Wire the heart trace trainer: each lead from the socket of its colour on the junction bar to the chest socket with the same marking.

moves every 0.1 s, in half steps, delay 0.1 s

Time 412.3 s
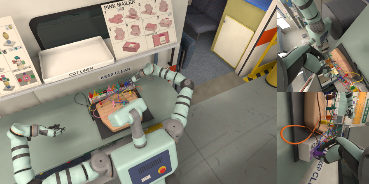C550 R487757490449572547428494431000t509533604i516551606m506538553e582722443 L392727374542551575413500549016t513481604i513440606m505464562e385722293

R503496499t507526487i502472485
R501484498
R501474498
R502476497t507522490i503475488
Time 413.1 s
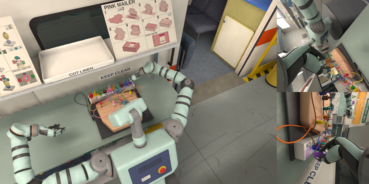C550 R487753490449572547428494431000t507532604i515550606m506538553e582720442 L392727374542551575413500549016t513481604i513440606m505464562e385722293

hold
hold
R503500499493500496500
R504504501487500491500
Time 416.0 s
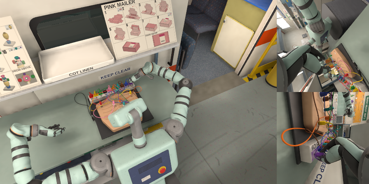C550 R487758490453578541428493431000t506533603i513551605m506538553e580722443 L392727374542551575413500549016t513481604i513440606m505464562e385722293

R504510505t509522491
R506510506
hold
hold
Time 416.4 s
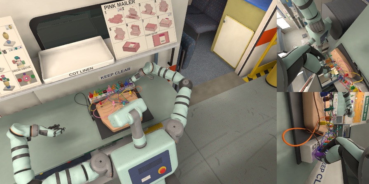C550 R488758490453578541428492431000t506533603i513551605m506538553e580722444 L392727374542551575413500549016t513481604i513440606m505464562e385722293

hold
R504504505
R504502505e494492501
Re494494501
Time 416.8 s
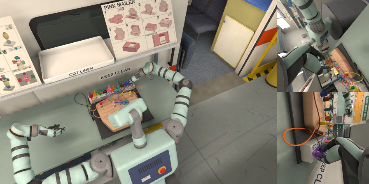C550 R488758490453578541428492431000t506532604i513551605m506538553e580722444 L392727374542551575413500549016t513481604i513440606m505464562e385722293

R503502502
hold
hold
R503500499t508524489i505475488
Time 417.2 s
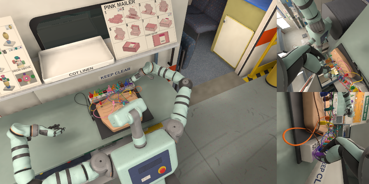C550 R488758490453578541428492431000t507532604i513551605m506538553e580721443 L392727374542551575413500549016t513481604i513440606m505464562e385722293

R501496498
R503490499
R503484499
R502472501502502504500
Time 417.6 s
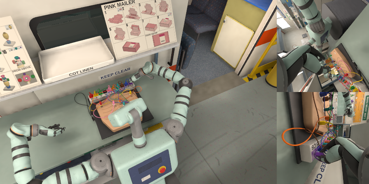C550 R488757490453578541427493432000t508532604i513550605m506538553e580721443 L392727374542551575413500549016t513481604i513440606m505464562e385723293

R496460502502504508500
R482442502504508522500t507518493i503481492
R466426504507514536500t507511497i502487496
R459432506506518545500t507513496i502486495
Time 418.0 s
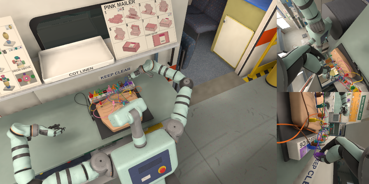C550 R484747491446571546426485435000t507532604i514550606m506538553e580719442 L392727374542551575413500549016t513481604i513440606m505464562e385722293

R461446508505524547500t506516495i502483494
R466456508500528546500t506519493i503480492
R472458510496532545500t505522491i503478490
R478462512494536542500t506525489i505476489
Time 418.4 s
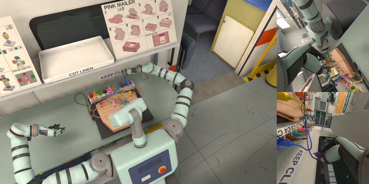C550 R475735494436550558424461449001t510531605i513550606m506538553e583723443 L392727374542551575413500549016t513481604i513440606m505464562e385722293

R482464512490538537500t506527488i505474487
R488470514486540532500
R493478514484542528500
R498486513480546523500
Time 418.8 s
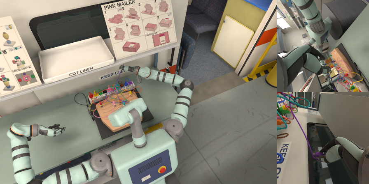C550 R472728497443541571426437477000t508531604i514550606m506538553e582724443 L392727374542551575413500549016t513481604i513440606m505464562e385722293

R504494512477546516500
R506502509476546508500
R510510507473546501500
R513516502470546494500
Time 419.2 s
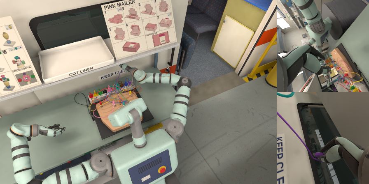C550 R473728500465550579431429514000t508532604i514550606m506538553e577718443 L392727374542551575413500549016t513481604i513440606m505464562e385722293

R515522496469544489500
R517524490469540482500
R518526483469536474500
R520526477469532467500
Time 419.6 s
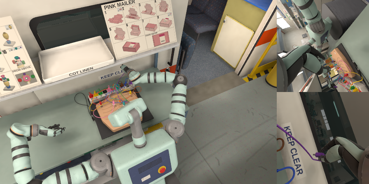C550 R477735499495570572434444550000t507532604i514550606m506538553e569711442 L392727374542551575413500549016t513481604i513440606m505464562e385722293

R522526474470528463500
R523526470473522458500
R522530467476516457500
R519544472480512465500
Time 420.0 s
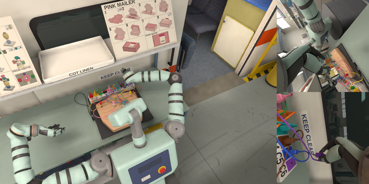C550 R482742493529579554434476571000t507532604i514550606m506538553e560705441 L392727374542551575413500549016t513481604i513440606m505464562e385722293

R513558480486508474500
R509550490493504486500
R505528496497500493500t508519493i503481492
R504510498498500499500t507512496i501487495
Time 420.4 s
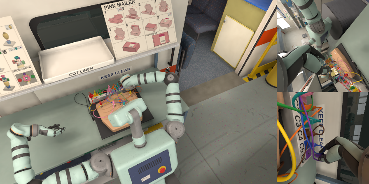C550 R485753489545577545435493576000t506532604i514550606m506538553e554705441 L392727374542551575413500549016t513481604i513440606m505464562e385723293

hold
hold
hold
R502500501497500501500
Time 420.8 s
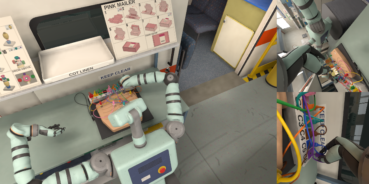C550 R485754489545577545435494576001t508530604i513550605m506538553e554705441 L392727374542551575413500549016t513481604i513440606m505464562e385722293

R502502501496500502500
R502500501498500503500
R503496499499500502500
hold
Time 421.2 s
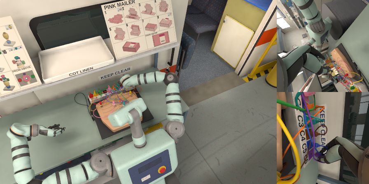C550 R485754489544579543435494576001t508530604i513550605m506538553e554706442 L392727374542551575413500549016t513481604i513440606m505464562e385722293

hold
hold
R503504499502500501500
R503510499503500499500
R501510498503500499500
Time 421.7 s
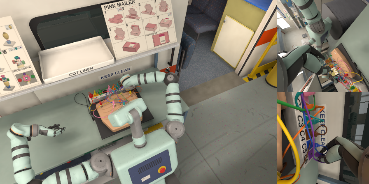C550 R485755489544579543435494576001t508530604i513550605m506538553e554706442 L392727374542551575413500549016t513481604i513440606m505464562e385722293

R501508498
R503506499e493500500
R504506498
Rt506517494i503485494
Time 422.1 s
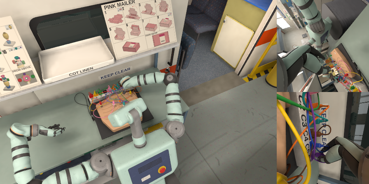C550 R485757490544578545435493576001t508530604i513550605m506538553e553706442 L392727374542551575413500549016t513481604i513440606m505464562e385722293

R503504499t506519493i503482493
Rt507521492i504480492
Rt507523490i504477490
Rt508526488i505475487
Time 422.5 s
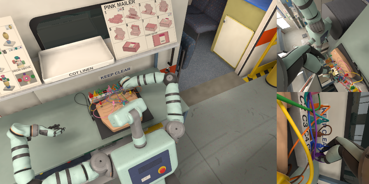C550 R485757489544578545435493576000t508531604i513550606m506538553e553706442 L392727374542551575413500549016t513481604i513440606m505464562e385722293

Rt508526489i505475488
R506502499t507525489
R507504497i504476489
R507506497
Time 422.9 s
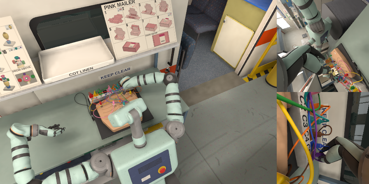C550 R485757489544578545435493576000t507531604i514550606m506538553e553706442 L392727374542551575413500549016t513481604i513440606m505464562e385722293

R507508497
R507510497t508523490
hold
hold
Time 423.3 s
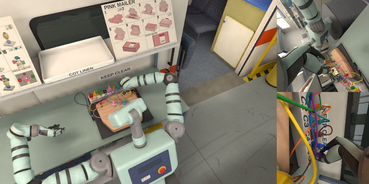C550 R485758489544578545435493576000t507532604i513550606m506538553e553706442 L392727374542551575413500549016t513481604i513440606m505464562e385722293

hold
R508510503t509527488i506472486
R509510504t509530485i506469483
R511510502t510531484i507468482
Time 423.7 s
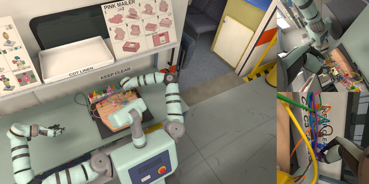C550 R485758489544578545435493576000t507532604i513550606m506538553e553707442 L392727374542551575413500549016t513481604i513440606m505464562e385722293

R510512499
R511516498t510530484
R511518498
hold
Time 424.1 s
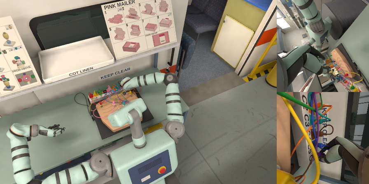C550 R485758489544578545435492576000t506533603i513551606m506538553e554707442 L392727374542551575413500549016t513481604i513440606m505464562e385722293

hold
hold
R510508499
R510502499
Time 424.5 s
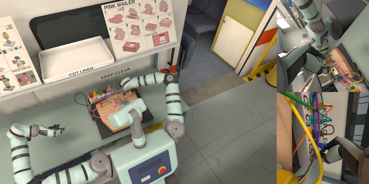C550 R485759489543578546435492576000t505534603i513551606m506538553e554707442 L392727374542551575413500549016t513481604i513440606m505464562e385722293

R510502499
R510502499
hold
hold
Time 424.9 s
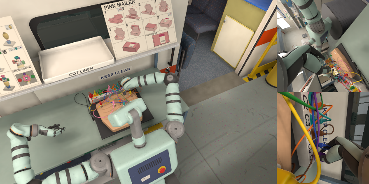C550 R485759489544578545435493576000t506534603i513551606m506538553e554707442 L392727374542551575413500549016t513481604i513440606m505464562e385722293

R506500499t510529485
R503498499500500500500t509521491i505475488m500500502
R503498499t507504498i501491496m500499503
R503496499t507491501i500503499m500499508
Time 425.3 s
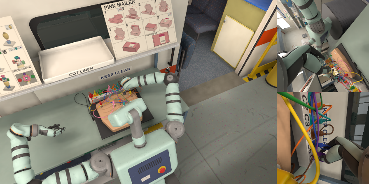C550 R485758489543578545435492576000t506533603i513551606m506538553e554707442 L392727374542551575413500549016t513481604i513440606m505464562e385722293

R503478502t507490501i500505500m500499505
R502460508498500499500t506491500i500506500
R501468506t502494500m500500502
Rt500499500i500501500
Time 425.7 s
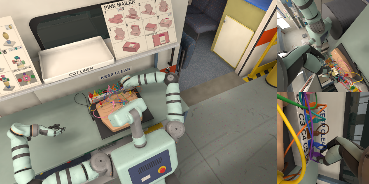C550 R485754490544578545435493576009t513524604i513555605m506536559e554705441 L392727374542551575413500549016t513481604i513440606m505464562e385722293

hold
Rm500500502
Rt499501500
hold
Rt500505500i500495500
hold
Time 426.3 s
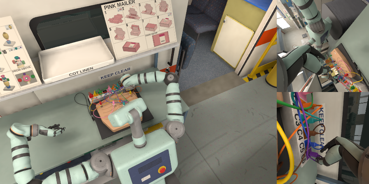C550 R485753490544578545435493576011t513523604i513556605m506536562e554705441 L392727374542551575413500549016t513481604i513440606m505464562e385722293

Rt500504500i500495500
Rt499504500i500495500
Rt499504500i500495500
Rt500504500i501495500
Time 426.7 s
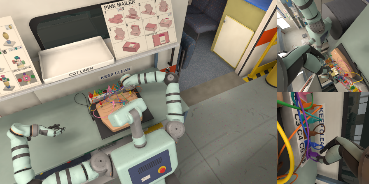C550 R485753490544578545435493576004t513527604i513551605m506536562e554705441 L392727374542551575413500549016t513481604i513440606m505464562e385722293

Rt500504500i501494500
Rt500505500i501495500
Rt501504499i501495498
Rt502512495i502487494m500500498
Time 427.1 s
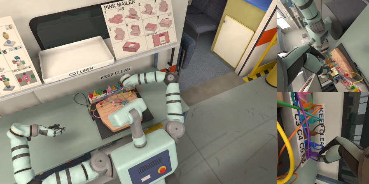C550 R485753490544578545435493576000t512531605i514546606m506536562e554705441 L392727374542551575413500549016t513481604i513440606m505464562e385722293

Rt503523490i504477489m500500497
Rt503522491i504478490
Rt502515495i503485495m500500497
Rt501512497i502488496m500500497
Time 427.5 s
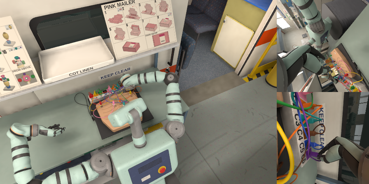C550 R485753490544578545435493576000t512532604i514544605m506536560e554705441 L392727374542551575413500549016t513481604i513440606m505464562e385722293

Rt501512496
Rm500500497
Rt501512495i502489495
Rt502513495i502488495m500500498
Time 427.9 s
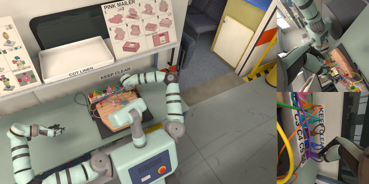C550 R485753490544578545435493576000t512534604i514542605m506536556e554705441 L392727374542551575413500549016t513481604i513440606m505464562e385722293

R506500502t502514495i502486494m500501498
Rt502515494i502485493
R506506502t502516494i501483492
R506510499t502517493i501482491
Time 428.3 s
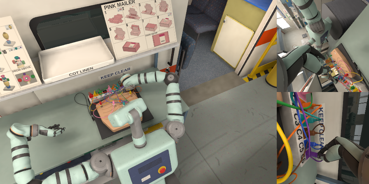C550 R485753490544578545435493576000t513535604i517542606m506537554e554705441 L392727374542551575413500549016t513481604i513440606m505464562e385722293

R506510499t503519492i502481490
R507512500t504520491i504480490
R507514500t504521491i504479490
R507518500i504478489
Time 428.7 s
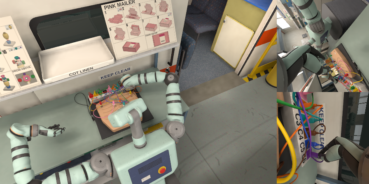C550 R486753490544578545435493576000t511535604i514543605m506537554e554705441 L392727374542551575413500549016t513481604i513440606m505464562e385722293

R507520500m500500499
R509520501
R509520501
R511520502
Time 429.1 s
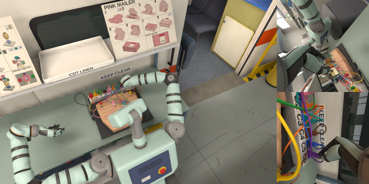C550 R486754489544577546435492575000t510535604i514543605m506537553e555706442 L392727374542551575413500549016t513481604i513440606m505464562e385722293

R510520507
R507520507
R506520506
Rt505522490i505478488
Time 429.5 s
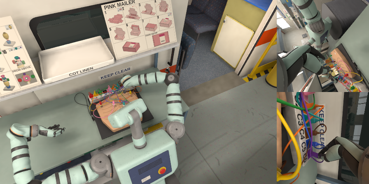C550 R486754489544577546435492575000t510535604i514542605m506537553e555706442 L392727374542551575413500549016t513481604i513440606m505464562e385722293

R506520502
hold
R509516504
hold
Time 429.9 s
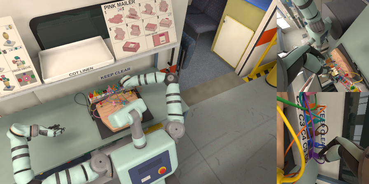C550 R486755489544578545435493576000t506535604i514543605m506537553e554706442 L392727374542551575413500549016t513481604i513440606m505464562e385722293

hold
hold
Rt508517492i503484491
R502496497t507512494i502490495
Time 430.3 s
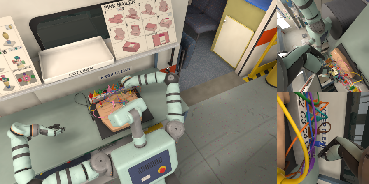C550 R486757490544578544435493576000t508543601i516531600m506537553e555707442 L392727374542551575413500549016t513481604i513440606m505464562e385722293

R501498498i502491495
R499500502t506513494i502489493
R498500503t507513494
hold
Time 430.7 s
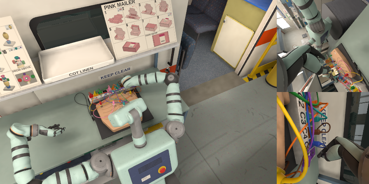C550 R486756490544578544435493576000t508544601i516531601m506538553e555706442 L392727374542551575413500549016t513481604i513440606m505464562e385722293

Ri502490494
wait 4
R500498500
R499500502
R500502500
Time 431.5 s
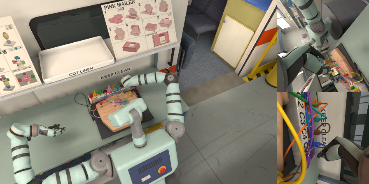C550 R486756491544578544435493576000t508544601i516531601m506538553e554707442 L392727374542551575413500549016t513481604i513440606m505464562e385722293

R502504497
R503506495
R504508498
R504508498
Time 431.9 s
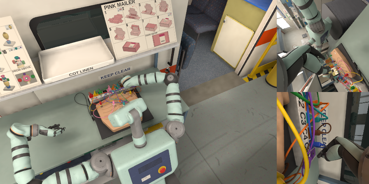C550 R486757490544578544435493576000t508544601i516531601m506538553e554707442 L392727374542551575413500549016t513481604i513440606m505464562e385722293

R502508497
R502506497
R502502497
hold
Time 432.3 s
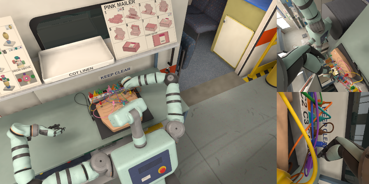C550 R486759490544578544435493576000t508544601i516531601m506538553e555708442 L392727374542551575413500549016t513481604i513440606m505464562e385722293

R502500501
R501500503
R498500499
hold
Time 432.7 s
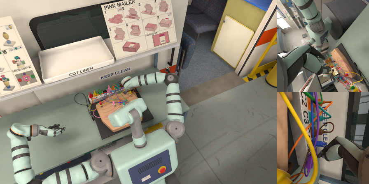C550 R486759490544578544435493576000t508544601i516531601m506538553e555708443 L392727374542551575413500549016t513481604i513440606m505464562e385722293

R499498494
R501498496
R503500499
hold
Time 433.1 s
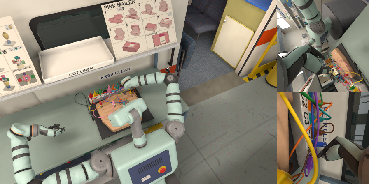C550 R486759490544578544435493576000t508544601i516531601m506538553e554708442 L392727374542551575413500549016t513481604i513440606m505464562e385722293

hold
hold
R500498500
R499498502
hold
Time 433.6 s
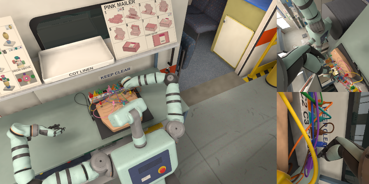C550 R486759490544578544435493576000t508544601i516531601m506538553e554708443 L392727374542551575413500549016t513481604i513440606m505464562e385722293

hold
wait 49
Rt506512495i502491494
R499496497t506502499i500501500m500500502
R499494497t505485503i498519504m500499506
